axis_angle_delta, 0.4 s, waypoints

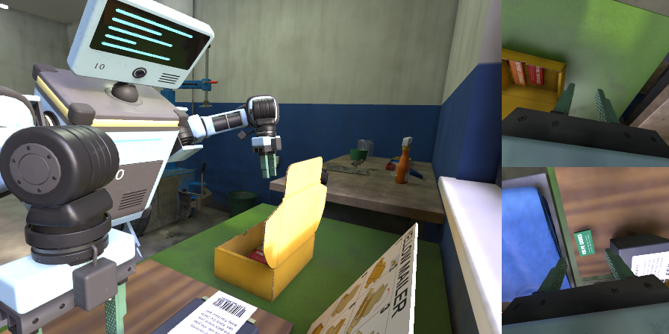R 584 -354 119, 0 0 -100, -11 99 0, 71. L 449 295 202, 17 0 -99, 0 100 0, 39. Base. Camera 863 -469 375, -53 83 -18, 84 54 5

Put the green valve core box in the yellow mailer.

right position: 0.2 -0.6 0.1; rotation: -0.48 -0.85 -0.23 0.2
left position: 0.0 0.0 0.1
base: 0.0 0.0 0.0
